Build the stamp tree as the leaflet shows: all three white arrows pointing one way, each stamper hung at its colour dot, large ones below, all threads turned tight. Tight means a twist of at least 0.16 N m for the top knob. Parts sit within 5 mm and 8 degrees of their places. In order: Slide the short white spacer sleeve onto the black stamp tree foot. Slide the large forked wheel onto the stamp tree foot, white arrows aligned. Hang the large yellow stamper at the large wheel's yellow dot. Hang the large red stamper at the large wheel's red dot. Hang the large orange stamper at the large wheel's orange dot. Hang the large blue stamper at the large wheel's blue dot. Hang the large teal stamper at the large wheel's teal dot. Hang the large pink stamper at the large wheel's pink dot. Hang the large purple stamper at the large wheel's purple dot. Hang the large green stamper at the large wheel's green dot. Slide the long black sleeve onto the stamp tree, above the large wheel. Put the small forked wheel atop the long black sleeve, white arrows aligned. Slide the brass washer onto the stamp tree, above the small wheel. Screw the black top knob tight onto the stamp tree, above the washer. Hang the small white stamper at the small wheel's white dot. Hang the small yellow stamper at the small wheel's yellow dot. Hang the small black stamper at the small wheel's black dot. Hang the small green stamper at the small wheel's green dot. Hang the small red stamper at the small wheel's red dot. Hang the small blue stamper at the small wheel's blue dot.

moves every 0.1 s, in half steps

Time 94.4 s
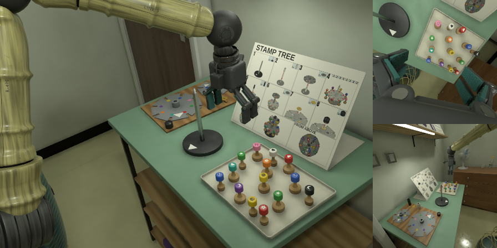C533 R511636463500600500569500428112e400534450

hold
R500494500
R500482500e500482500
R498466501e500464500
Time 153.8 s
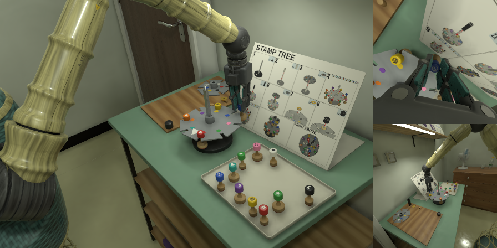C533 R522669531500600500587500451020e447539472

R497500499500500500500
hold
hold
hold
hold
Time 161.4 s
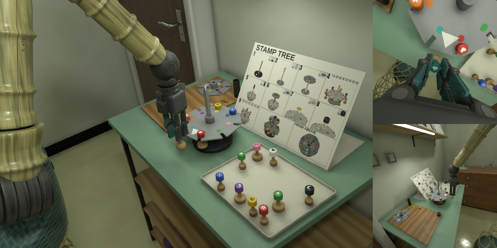C533 R467668498501600499575499434020e409514455

R471510563
R493514545
R507508525
R510502511
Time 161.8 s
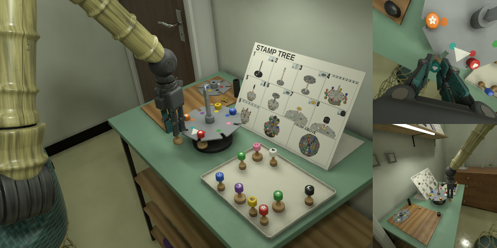C533 R466670507500600500575500434020e408517461

R508498504
hold
hold
R500500500
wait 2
R508500504
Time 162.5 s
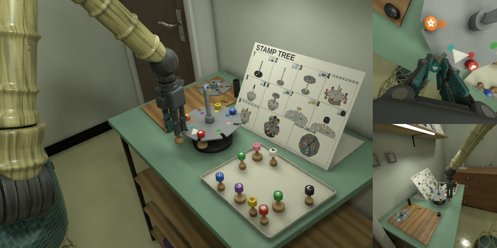C533 R467670507500600500575500434020e409517461

R518500509
R526500512
R530500513
R525500510
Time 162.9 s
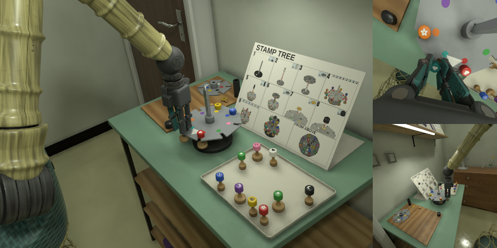C533 R472670509500600500575500434020e412519463

R515502507
R508504504502500499500
R503508501500500500515
R500506500500500500500
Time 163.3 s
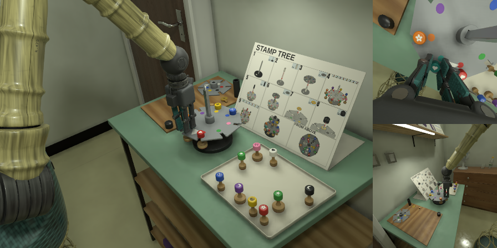C533 R474671510500600500575500434027e415520464

hold
hold
hold
hold
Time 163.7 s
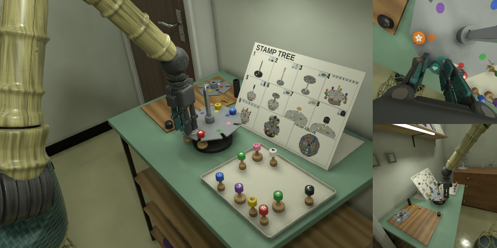C533 R474671510500600500575500434035e415520464

R500486500
R500470500
R507460495
R519460489
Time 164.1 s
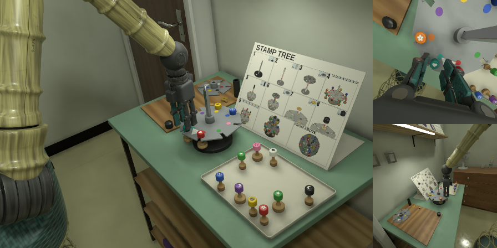C533 R475666510500600500575500434035e412518461

R543472478e511494483
R565484468
R580492461
R587496458500500500505
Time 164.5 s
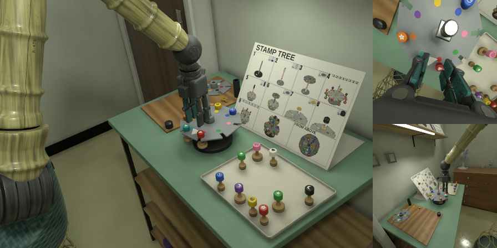C533 R487661503500600500575501434035e419517456

R592500459
R592504459
R593508463
R594514465
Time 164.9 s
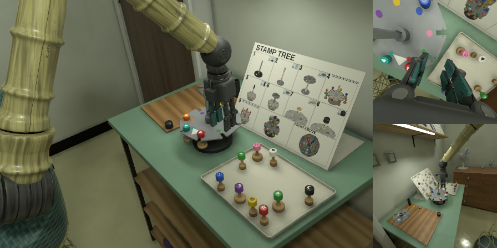C533 R508662494499600501575501434040e434520451

R592524467
R586530474
R567536480499500496500e551534514
R543540489
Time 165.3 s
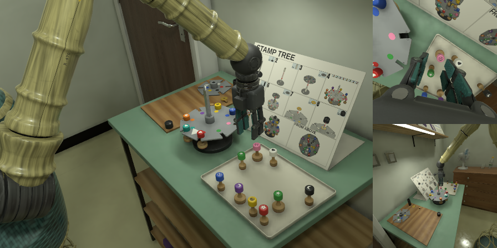C533 R526669487499600500575501434040e449527450

R520530495
R506518498
R500508500
hold
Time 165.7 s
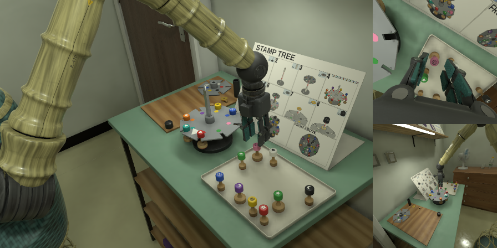C533 R529673486500600500575500434040e453530451

hold
R498500501
hold
hold
hold
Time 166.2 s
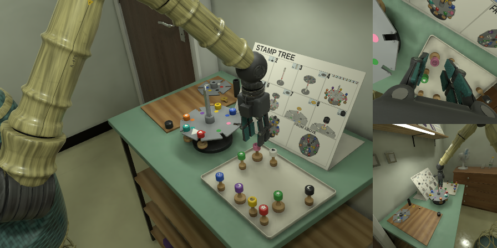C533 R528674487501600500575499434040e452530452

R499508498
R500520500
R500530500
R500532500
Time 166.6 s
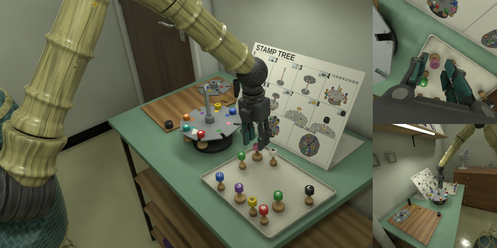C533 R529678487501600500575500434040e455531453

R498524501
R498514501
hold
hold
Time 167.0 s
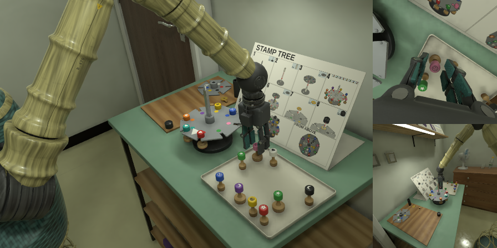C533 R528681487501600500575499434040e457533454

R500498500500500500460
hold
hold
hold
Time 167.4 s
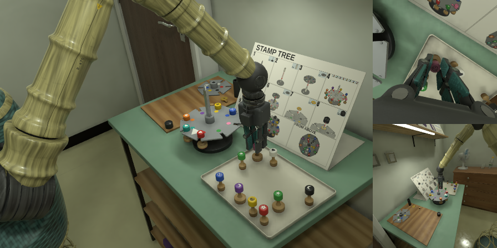C533 R528681487501600500575500434020e457533454

hold
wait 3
R500484500
R499464503
R495448515
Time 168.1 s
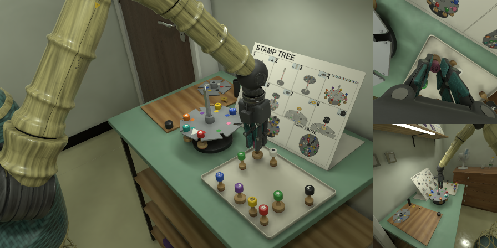C533 R529678487501600500575500434020e455531452

R492444532
R488460562
R483482583
R479500578
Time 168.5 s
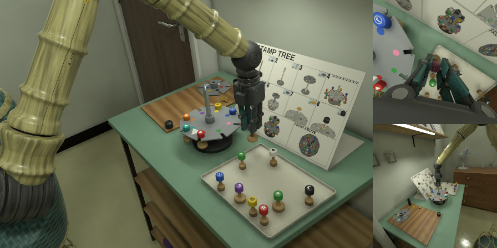C533 R526669499501600500575499434020e448530458

R478504557
R479502531
R483500512
hold
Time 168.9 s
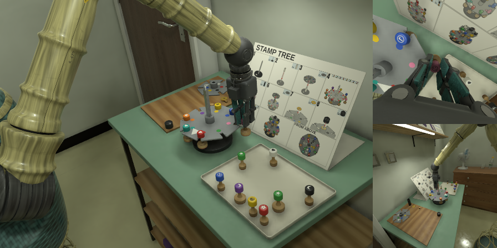C533 R522670507501600500575499434020e445531462

hold
R500500500
hold
hold
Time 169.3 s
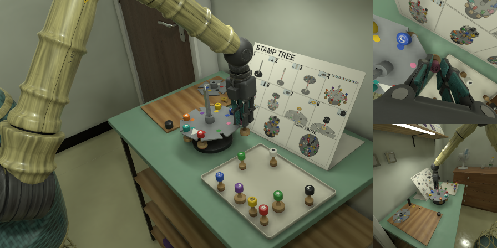C533 R522670507501600500575499434020e445531462

R491500503
R479500507
R472498510
R468498511
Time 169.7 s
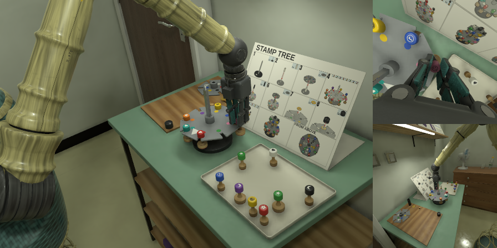C533 R517670509501600500575499434020e443530463

R474500511
R484502508
R491506503501500502500e496502508
R496508501501500502516e500504506
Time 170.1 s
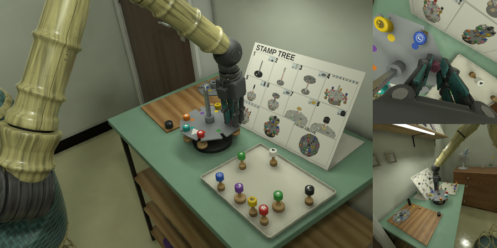C533 R514671511500600500575500434020e440530465

R500506500
hold
hold
hold
hold
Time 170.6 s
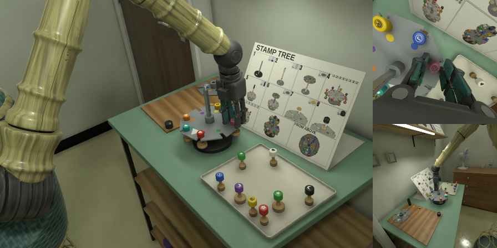C533 R514671511500600500575500434036e441530465

R500484500
R499468498500500500504
R498460488
R498468471
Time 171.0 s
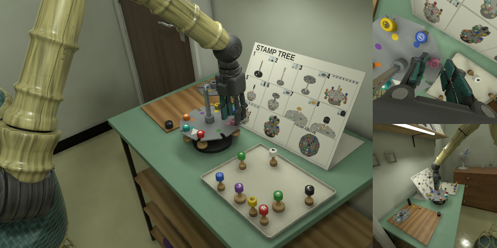C533 R514666510500600500575500434040e438528463

R498484446
R497498420
R495504402
R494508392
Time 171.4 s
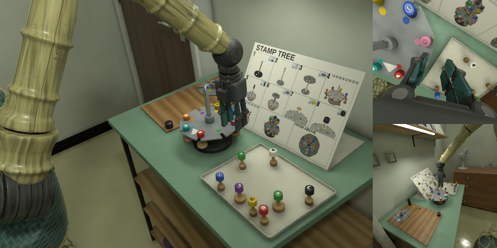C533 R513664493500600501575500434040e438522452

R494508392
R495506391
R495506391497500499500
R494506392
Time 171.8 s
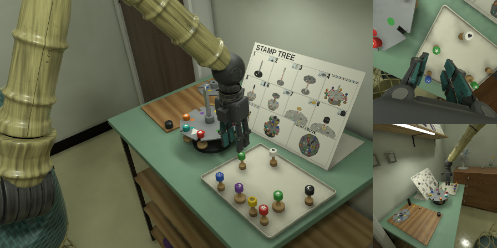C533 R511666469500600501575500434040e440517438

R494508392
R497512395
R498520411
R498526435
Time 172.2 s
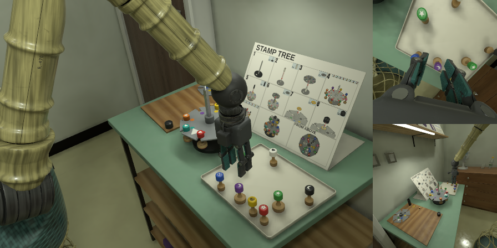C533 R510669447500600501575500434040e442515424

R498526465
R499520490
hold
hold
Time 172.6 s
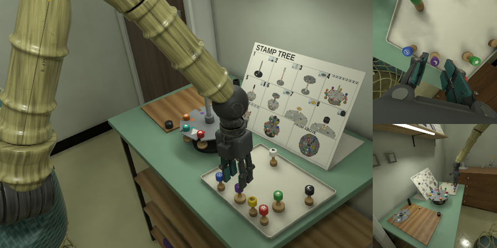C533 R510674443500600500575500434040e445516423

hold
R500500500
hold
hold
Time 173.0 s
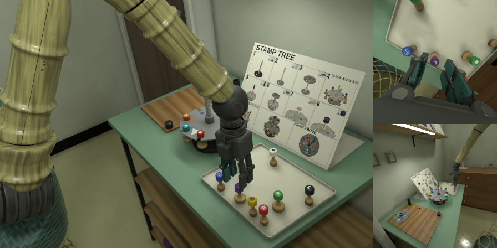C533 R510674443500600500575500434040e445516423

hold
R498508501
R498520501
R500530500
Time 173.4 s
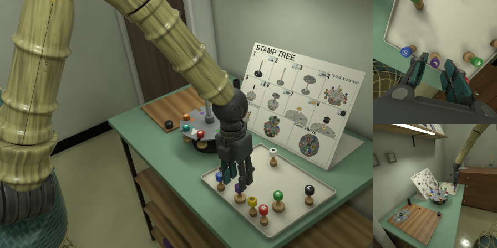C533 R510677443500600500575500434040e447517424

R500532500
R500524500
R501514502
hold
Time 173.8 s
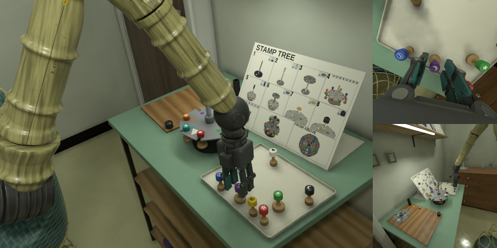C533 R510681443500600500575500434040e451520425

hold
R498498501500500500460
hold
hold
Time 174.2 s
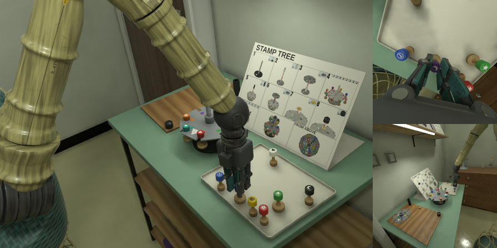C533 R510681443500600500575500434020e451520425

R500500500
hold
hold
R500484500e484492502
R496464501e468482499
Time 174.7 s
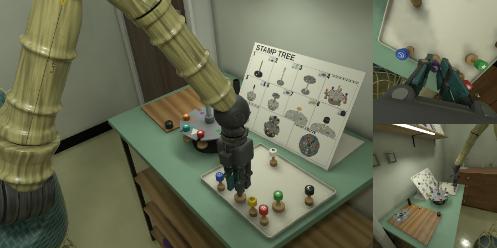C533 R510679443500600500575500434020e450519425

R482444504e448470491
R466434506e430464489
R440442515
R414456526
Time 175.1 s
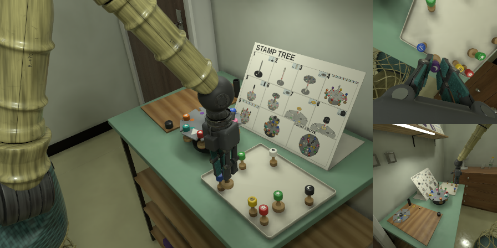C533 R500667445501600500575499434020e436512424

R406468540
R405474551
R413482565
R423486576
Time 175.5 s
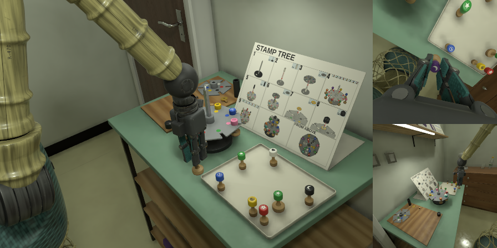C533 R480661458501600499575499434020e416507429

R433494587
R442500595
R453506600e471512555
R458510604e479516560
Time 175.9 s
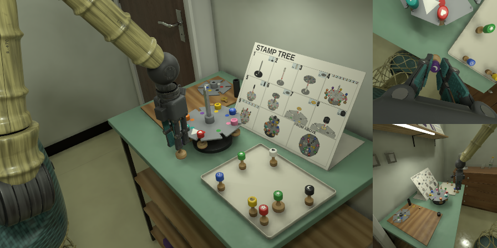C533 R469662478501600499575499434020e406508440

R462510607e485518560
R464512608e487520558
R466512608e490522555
R468512607e512520540
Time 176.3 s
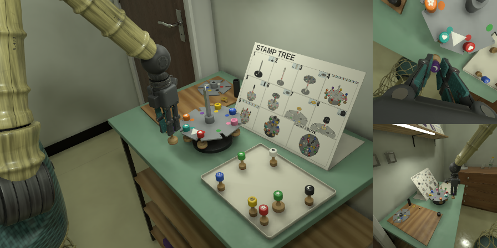C533 R462664502501600499575498434020e401513454

R473512609e535518528
R481512609e545522531
R494510610e548526538
R508510612e559532541
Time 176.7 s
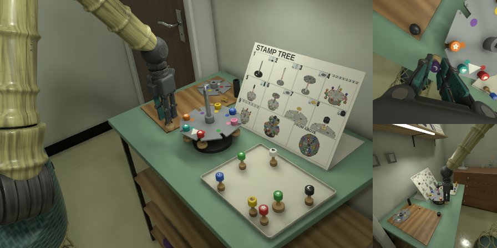C533 R459666525501600499575499434020e408518462

R531510606e560538544
R555508595
R570506579
R580506563
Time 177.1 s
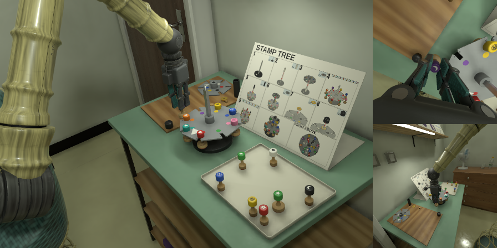C533 R472668544500600499575499434020e420527473

R573510540
R557514516
R534508499
R514502491
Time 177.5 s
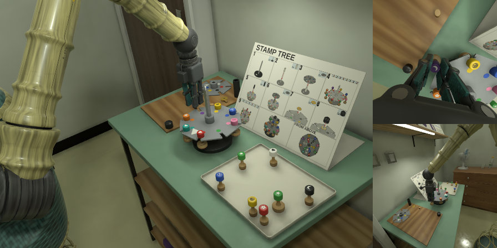C533 R482670547500600500575500434020e429532476

R506498492
hold
hold
hold
hold
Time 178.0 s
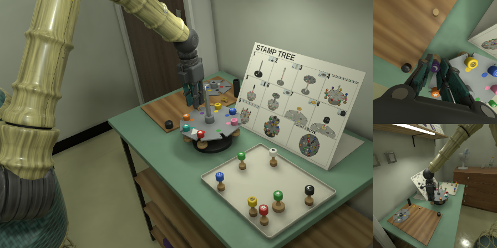C533 R482670546501600500575499434020e429532475

R503500490
R507500483
R512500474503500501500
R513500470
